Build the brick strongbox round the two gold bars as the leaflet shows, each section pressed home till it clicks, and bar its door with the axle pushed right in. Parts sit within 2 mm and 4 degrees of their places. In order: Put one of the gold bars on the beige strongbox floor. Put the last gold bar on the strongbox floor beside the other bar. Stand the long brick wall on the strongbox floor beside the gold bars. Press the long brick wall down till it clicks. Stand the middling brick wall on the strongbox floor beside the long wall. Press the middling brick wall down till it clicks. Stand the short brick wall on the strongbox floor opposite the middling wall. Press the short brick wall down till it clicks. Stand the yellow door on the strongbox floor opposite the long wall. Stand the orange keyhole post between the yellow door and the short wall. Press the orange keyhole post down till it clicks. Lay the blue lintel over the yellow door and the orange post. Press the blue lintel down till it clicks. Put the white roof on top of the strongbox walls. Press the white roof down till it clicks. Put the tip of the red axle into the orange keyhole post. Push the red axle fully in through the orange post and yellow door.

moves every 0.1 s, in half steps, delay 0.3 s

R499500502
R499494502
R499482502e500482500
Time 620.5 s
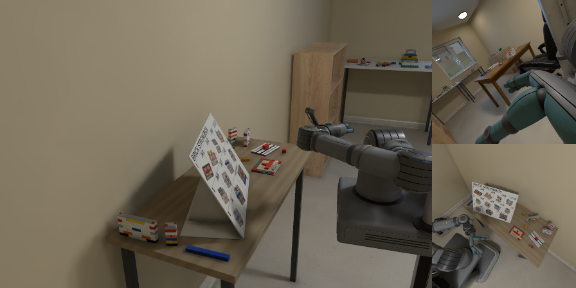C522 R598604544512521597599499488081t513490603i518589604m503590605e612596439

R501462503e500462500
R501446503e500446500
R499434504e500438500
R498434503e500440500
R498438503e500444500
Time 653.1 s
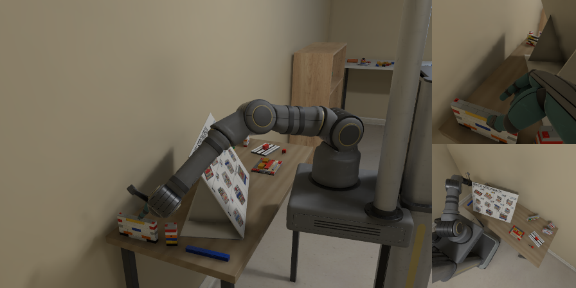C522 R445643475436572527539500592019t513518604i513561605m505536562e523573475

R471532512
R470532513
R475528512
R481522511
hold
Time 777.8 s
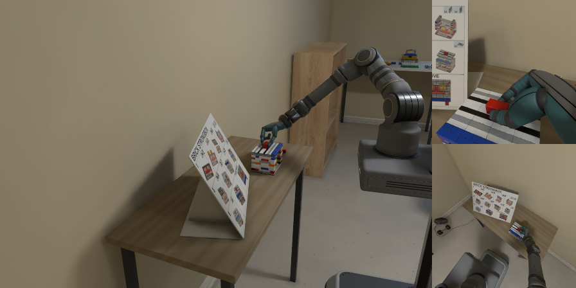C522 R547640598470571437409499542005t513526604i513550606m505537553e644560602

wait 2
R500502500
R498504499
hold
R498504499
R498502499
R498500499
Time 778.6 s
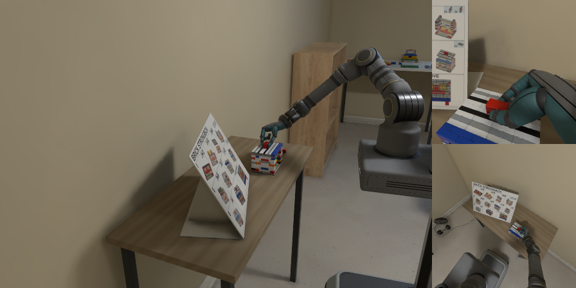C522 R547640598470571436409499542005t513526604i513550606m505537553e644560602

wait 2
Rt500509498i501492498m500501499
Rt500503499i500497499m500501500
Rt500499500i500501500m500499500
Rt500499500i500501500m500499501
Rt500498500i500502500
Rt501498500i500502500
Rt501494500i500507500m500500501
Rt500494500i500508500m500500504
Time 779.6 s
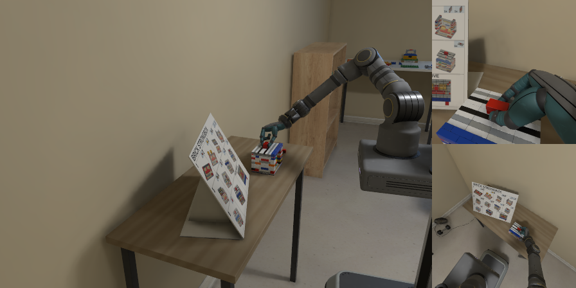C522 R547640598470571437409499542007t513524605i513551606m506537554e644560602

R499498502t499497500m500500503
Rm500500505
Rm500500505
hold
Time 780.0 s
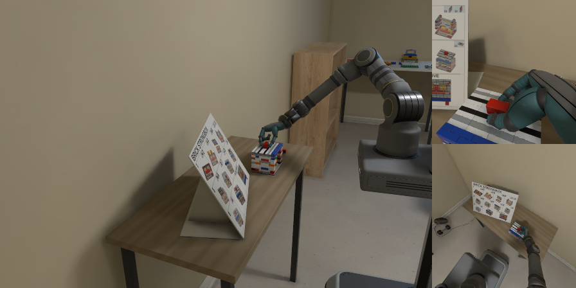C522 R547640598470571436409499542016t514519605i513558606m506536556e644560602

R500498500m500500503
R500488500
R500476500
R500468500
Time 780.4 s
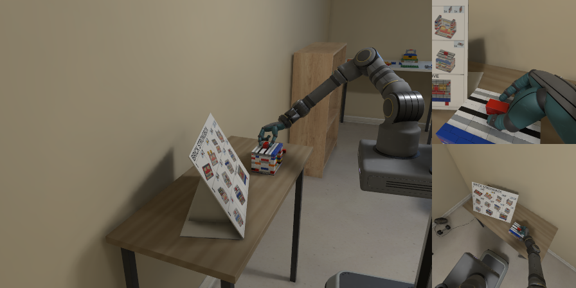C522 R547640598470571437409499542017t513519605i513560606m506536561e644560602

R501468498
R509476497
R519486496
R525498495
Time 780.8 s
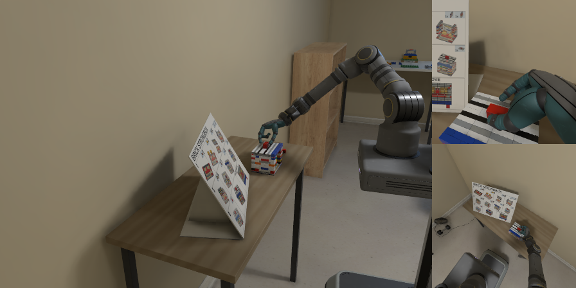C522 R547636598470571437409499542017t513519605i513560606m506536562e644558601

R524506497
R516510498
R508516498
R503522499
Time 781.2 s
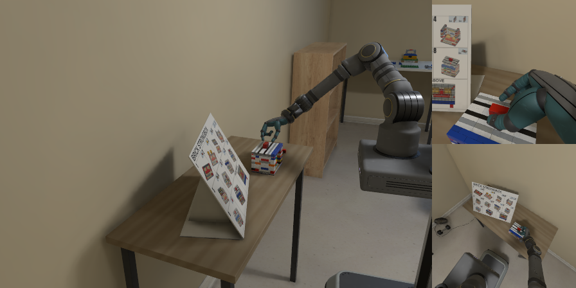C522 R550634597470571437409499542017t513519605i513560606m506536562e647555600

R503526499
R503532499i499500500
R501538498
R499536497
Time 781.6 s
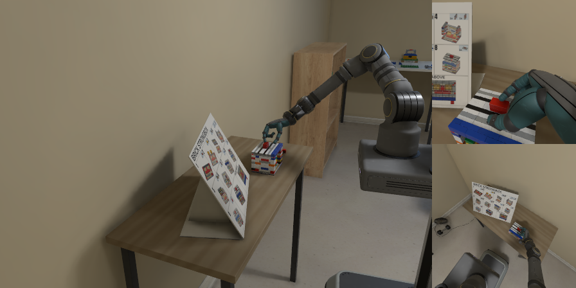C522 R551636597469571437409498542017t513519605i514560606m506536562e648556601

R497534498i496499500
R499532494i495499500
R503532492i494499500
Ri493500500
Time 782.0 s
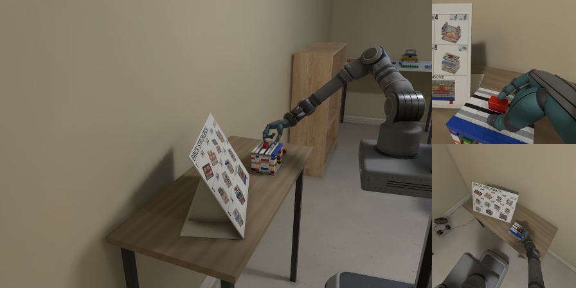C522 R552637598468570437409496542017t513519605i517560605m506536562e650559602

R502530494
R498520496i493498500
R498508496i493497500
R497496498i493497500
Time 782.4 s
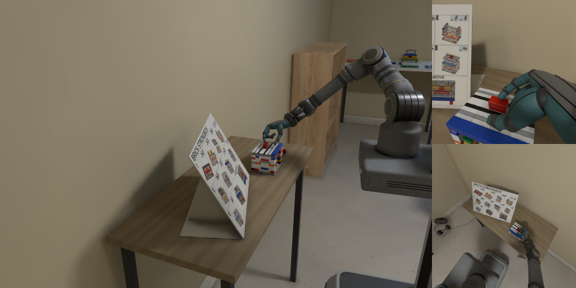C522 R552637597467570437409495542017t513519605i516561605m506536562e650559603

R498486499i493498500
R500486500
hold
Ri499500500
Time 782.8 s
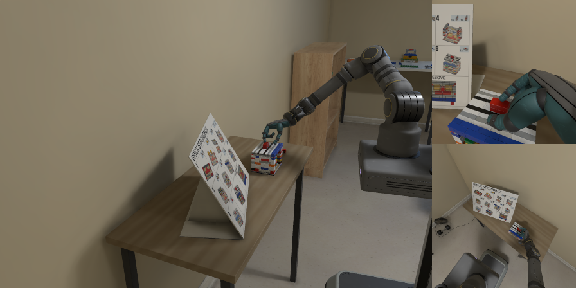C522 R551636597468571437409497542017t513519605i512560605m506536562e650558602

Ri501500500
hold
hold
R510496521503500499500t500499500i500501500
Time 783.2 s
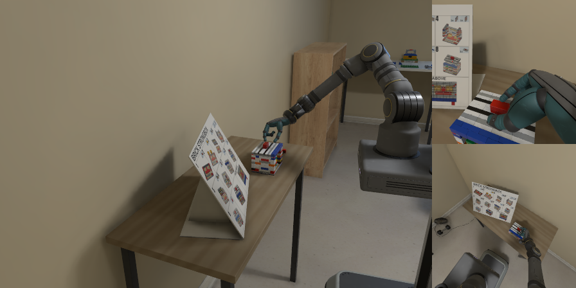C522 R551635597470571437409499542017t513519605i512560606m506536562e649555600

R521496545507498497500
R539508579512496493500
R552528603515494491500
R562546620518492490500
R568556626521492490500
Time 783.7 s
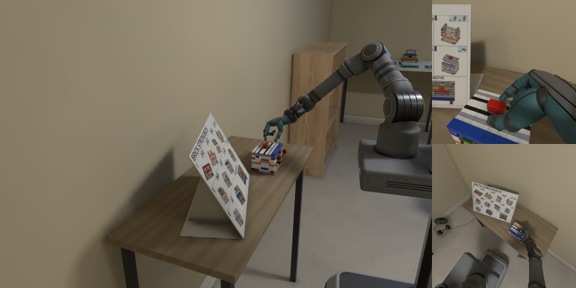C522 R553634600470572437409499542017t513518605i513560606m506536562e649554600

R572558627520494492500
R571554626517494492500
R564548617
R557544600
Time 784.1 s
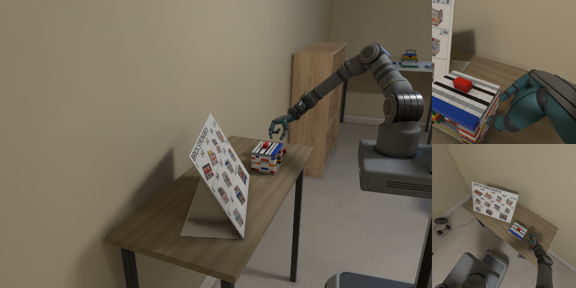C522 R562640618476579443408499538018t513518605i513560606m506536562e648557601

R538542566
R521542533
R507530512
hold
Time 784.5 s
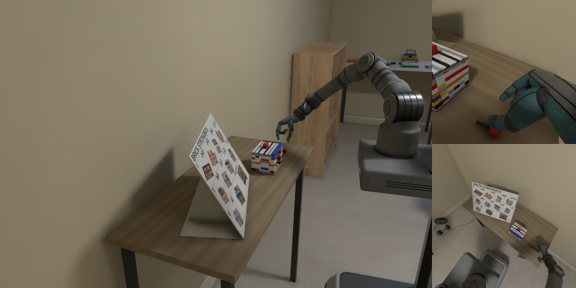C522 R573649637480583449407500536018t513518605i513560606m506536562e648566605

R500506500
hold
hold
hold
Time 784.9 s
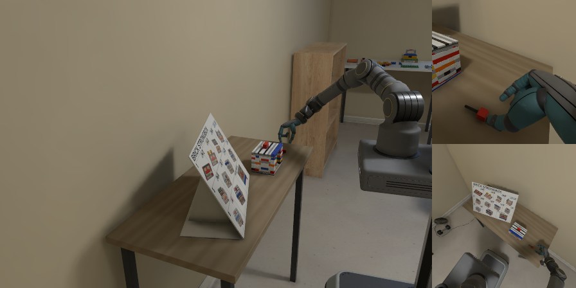C522 R576654641480584449406500535018t513518605i513560606m506536562e648571607

R495514489
R490528482
R489538476501500498500
R489540476
R491534477
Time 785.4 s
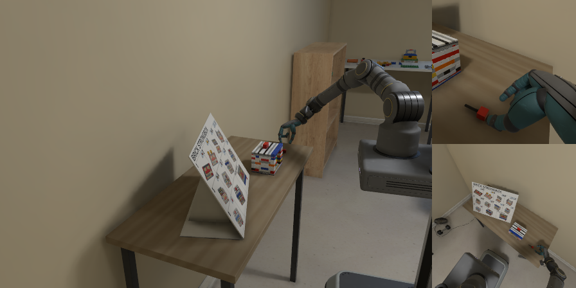C522 R576655641480584449407500536018t513518605i513560606m506536562e648572607

R492528483
R495516489
hold
R499502497
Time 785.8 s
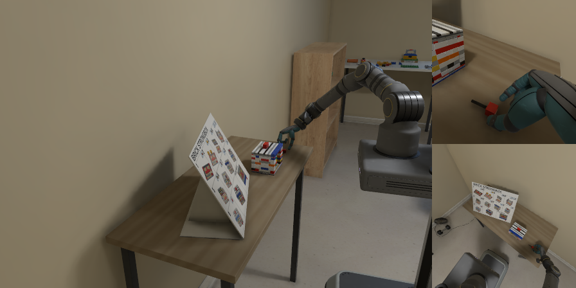C522 R574661637481584449407500536018t513518605i513560606m506536562e648574608

hold
hold
Rt500504500i500495500
Rt500506500i500493500
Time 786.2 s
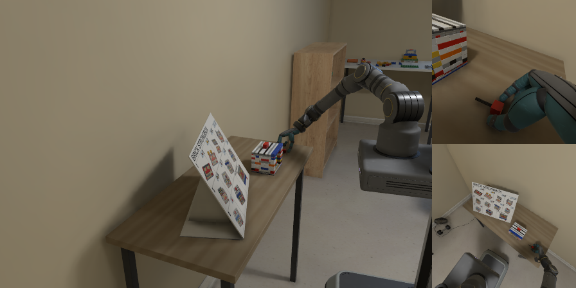C522 R574663636481584449407500536018t513518605i513561606m506536562e648575608

Rt500506500i500492500
Rt500505500i501492500
Rt500505500i501492500
Rt500505500i501492500
Rt500502499i501495498
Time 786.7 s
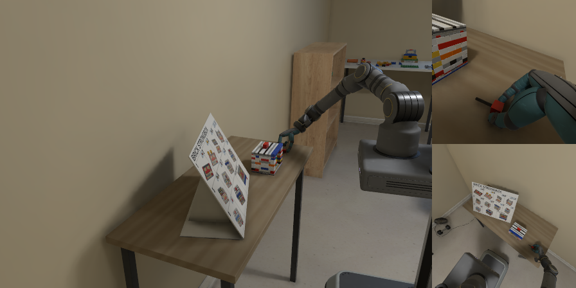C522 R574663636481584449407500536009t513524605i513554606m506536562e648575608

Rt500507498i501492497m500500499
Rt501511496i502489495m500500497
Rt501508498i501494498
R497496501t500506498m500500497
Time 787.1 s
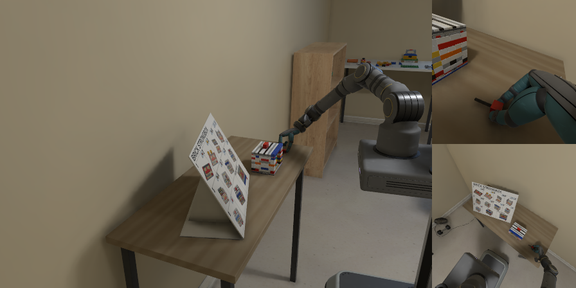C522 R574663636481584449407500536006t513525605i513550607m506536562e648575608

R491474499500506500500i500495498m500500497
R479446498500516500500
R458414494500534500500m500500498
R438390493500550500500
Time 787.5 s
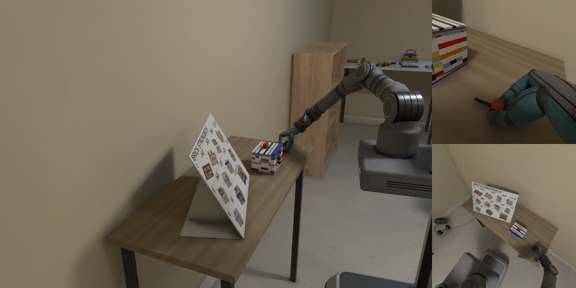C522 R574663636481584449407500536005t513525605i514549606m506536559e648575608

R421380489500564500500
R415384487500572500500t501507498i501493498
R419396485500578500500t501508498i501492498m500501499
R429410484500580500500t501509498i501491497m500500498
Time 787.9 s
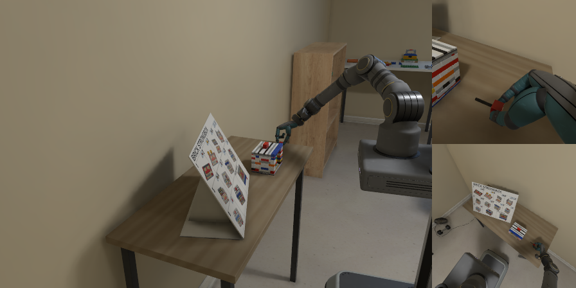C522 R568651636473584453413500550005t513525604i513550606m506537557e648565605

R448432488500580500500t501510498i502489497m500500498
R468458491502580501500t501511497i502488496m500500498
R494492494502580501500
R519526496502580501500m500501498
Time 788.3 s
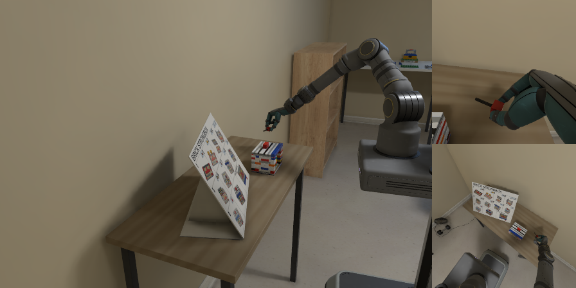C522 R554634634457584468441500581005t513526604i513549606m506537556e644549595

R550564500500576500500t501510497i501490496
R577594500500572500500t501511497i502489496e493542536
R594610488500566500500t501510497i501490496e492550541
R601610466503560499500t502511497i502489496e489552538
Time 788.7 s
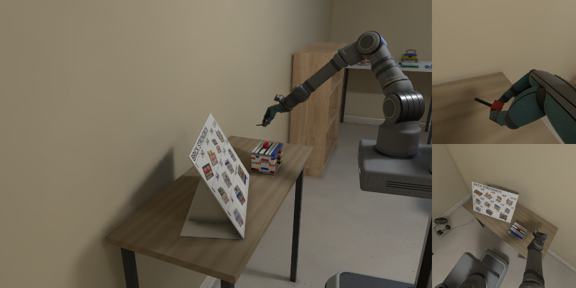C522 R552632634446584493488500599005t513526604i513549606m506538553e639545590

R596590431503552499500e483540525
R586564399503542499500e478528512
R568530375501530498500e476508496
R550504363e473496487
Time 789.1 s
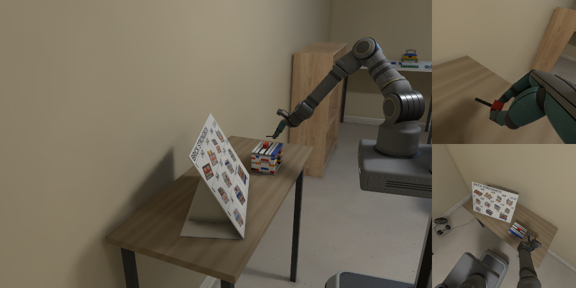C522 R564647632447584511521501598005t513526604i513549606m506538553e638551595

R530488367
R513484382500504500500
R497494414500502500500
R486506445
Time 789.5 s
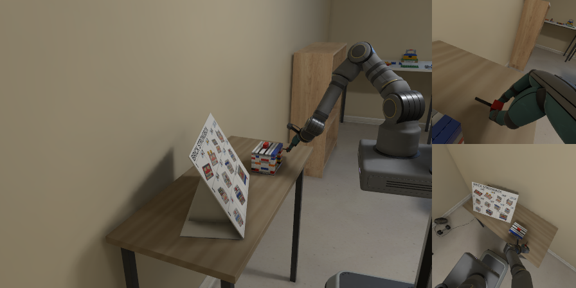C522 R577654615450584522539500592005t514526604i513549606m506538553e635553596

R485510471t500510497i501490497
Rt500507498i501494498
Rt500505499i501495499m500499501
Rm500499502
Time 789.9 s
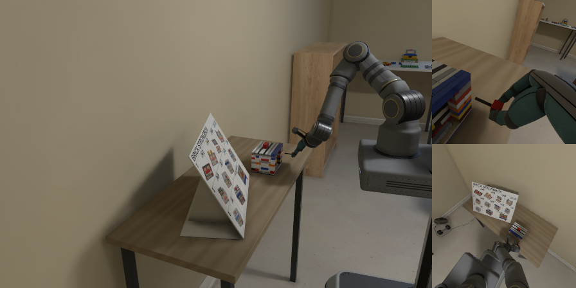C522 R577653598450584523541500591005t514526604i513549606m506538553e628554594

Ri501494498m500499503
hold
R496500502501502498500
R491502506505504496500
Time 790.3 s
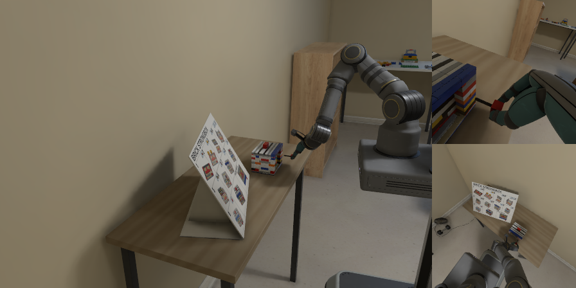C522 R576654597450584523541500591006t513525605i513550606m506537554e627555593

R488502507506504494500
R489500505506504494500
R491500503
hold
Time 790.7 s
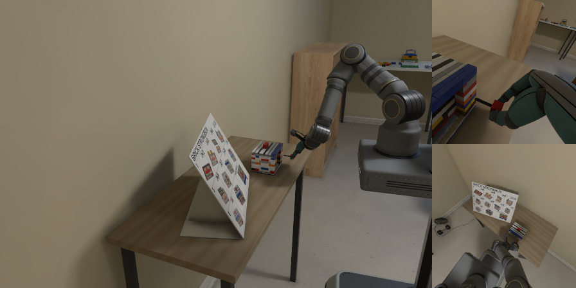C522 R576654597451584524541499591006t513525605i513549606m506537556e626555593

R495500504500500500500
hold
hold
R497498501
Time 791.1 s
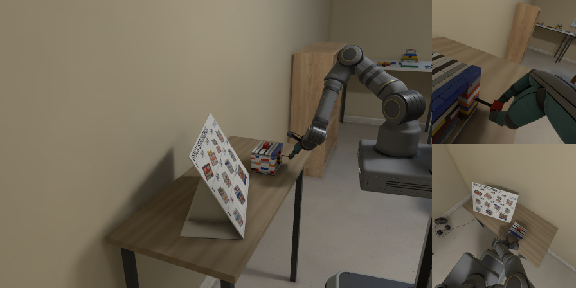C522 R574654598453584527543495590006t513525605i513549606m506537556e624556593

hold
hold
R497500501
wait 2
R499500502
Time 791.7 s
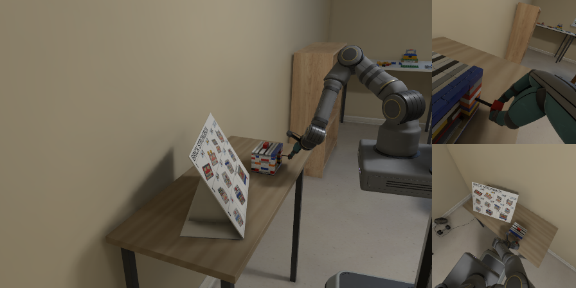C522 R574654598453584526543496590006t513525605i513549606m506537556e624556593

R498500503
hold
R496500502
R494500501t501506499i500495499
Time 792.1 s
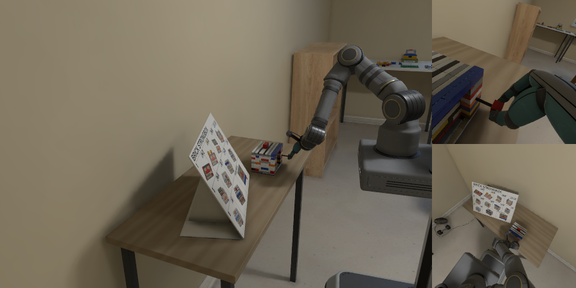C522 R574654598453584526543496590006t513525605i513549606m506537556e624556593

R494500501
R493500503
hold
hold
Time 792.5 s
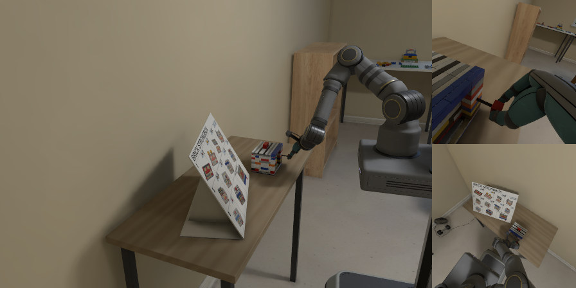C522 R573654599453584526543496590006t513525605i513550606m506537556e624557593

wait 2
Rt501503499i501497499
Rt499500500i500499500
Rt500499500i500501500
Rt500498500i500502500
Rt500498500i499502500
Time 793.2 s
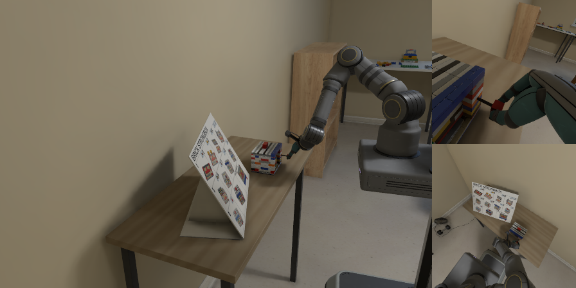C522 R573654599453584526543496590005t513526605i513550606m506537556e624557593

Rt500497500i499503500
Rt500493500i499509499m500500502
Rt500488500i500513499
Rt500484499i500516499
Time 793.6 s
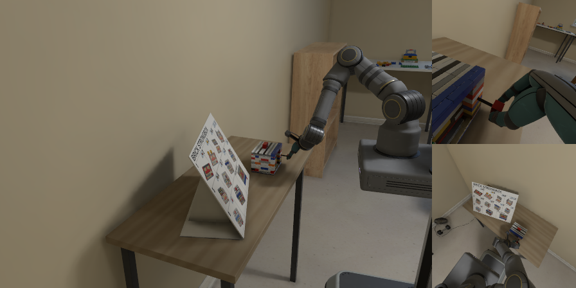C522 R573654599453584526543496590009t513523605i513553606m506537556e624557593

Rt500482500i500517500m499500505
Rt500482500i500517500
Rt500482499i500517499
Ri501513498
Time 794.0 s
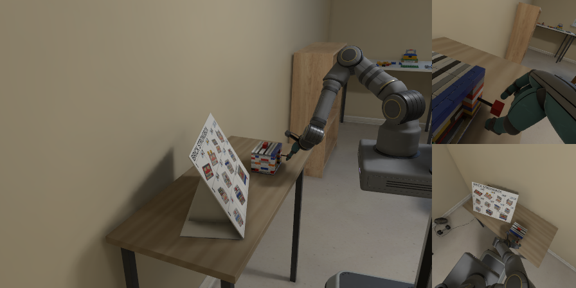C522 R573654599453584526543496590030t513510605i512567605m506537558e624557593

hold
hold
hold
hold
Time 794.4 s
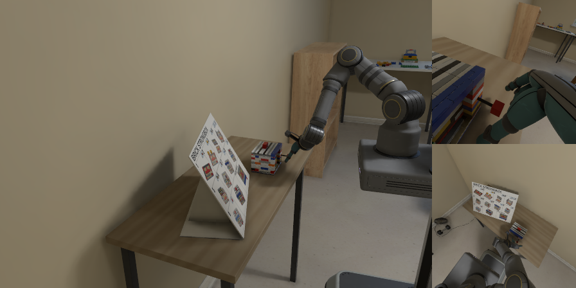C522 R573654599453584526543496590059t513491604i513588604m505537562e624557593

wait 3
R500498500
hold
R503488499501496498500
R507468497502490497500e522474495
R500456512507478493500
R484458539512460486500
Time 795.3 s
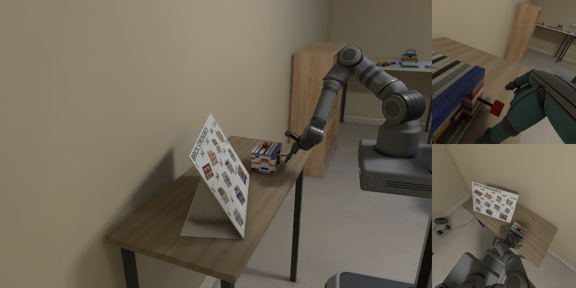C522 R573654599453584526543495590060t512490603i513588604m505537562e624557593

R469466554517444482500
R471470548520432477500
R476474530521428475500
R481474514521426475500e538462479
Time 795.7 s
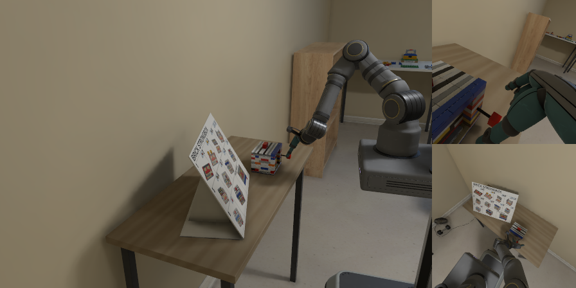C522 R571647603454586522524488596060t512490603i513588604m505537562e629550591

R483476503521426475500e536464478
R487478498521426475500e536466478
R486478496521426475500e533468476
R486478493521428475500e530470477
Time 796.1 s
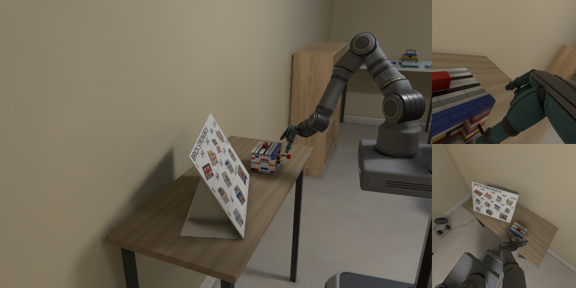C522 R567644606458589515487477597060t512490603i513588604m505537562e633544588

R484480492521428475500
R485480490521428475500
R487484491520432477500
R488488492516440479500
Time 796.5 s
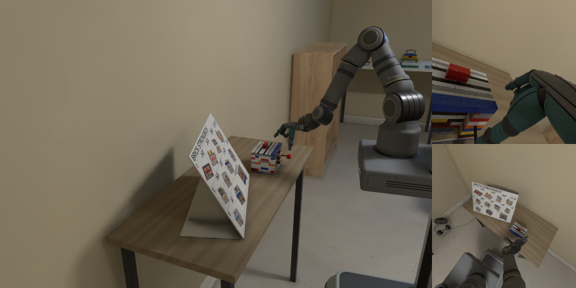C522 R565640605465593510446471579060t512490603i513588604m505537562e639539585

R490496493514450483500
R492502494510462488500
R495506497507474493500
hold
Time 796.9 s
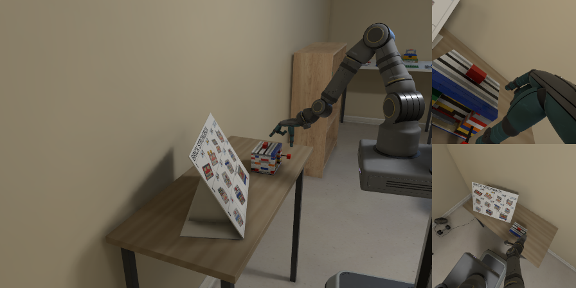C522 R563638604474596509418473551060t512490603i513588604m505537562e642536582

hold
hold
hold
hold
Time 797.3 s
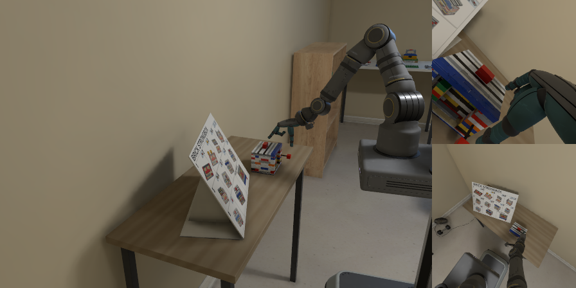C522 R563639603477597510411475537060t512490603i513588604m505537562e644537583

hold
Rt500499500i500503499m500500502
Rt500493497i501510496m500505515
Rt499486492i503516491m498529532
Rt500483489i504516490m498555531
Rt499487489i504514489m498565513
Rt500492492i502508492m501546498
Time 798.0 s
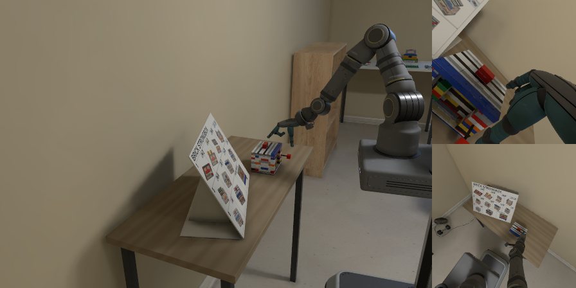C522 R563639603477597510411475537068t512485602i514594602m505538572e644537584

Ri501506494m501523494
Rt501498498i500503497m501510496
hold
R497508501
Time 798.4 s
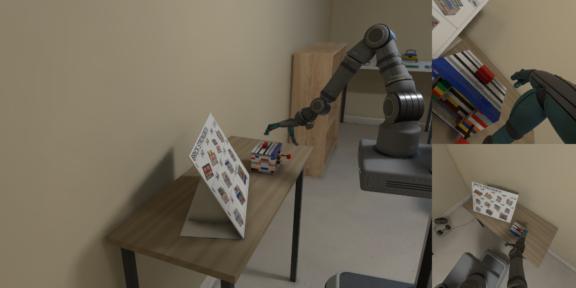C522 R563639603477597510411475537081t512470590i517608592m503604594e644537584

R497518501499500497500m500501499
R497534501
R497544501
R496548502
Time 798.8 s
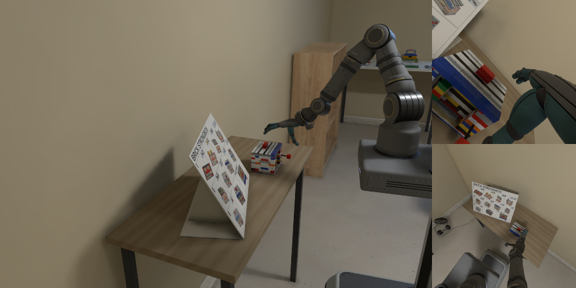C522 R563639603477597510411475537081t513469589i517610590m503610591e644537584

R496544502
R496538502
R497532501
R496526502
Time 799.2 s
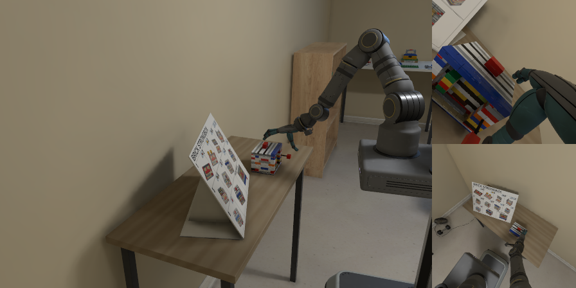C522 R562646603478597509410476537081t513469589i517610590m503611591e641541588

R497524501
R496522502i501498501e496518514
Ri501496502m500495504
Ri501495503
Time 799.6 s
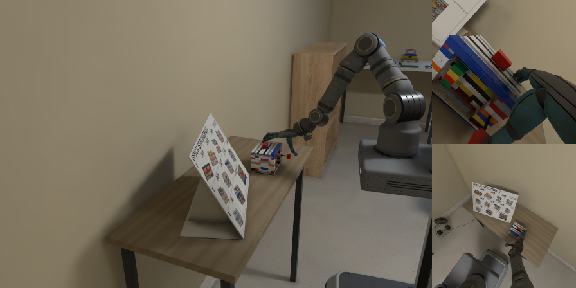C522 R562650603476597510411474537081t513469589i517612588m503614588e639545591

Ri501494504m500492506
Ri501493505m500491507
Ri501493506m500491507
Rt501503504m500491507
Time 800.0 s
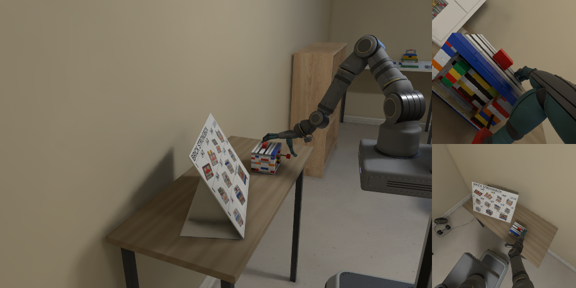C522 R562651604474596511411472537081t513469589i518613587m503615587e639548593

Rt500511510
Rt500520513
Rt498519510
Rt498527508
Rt499543506
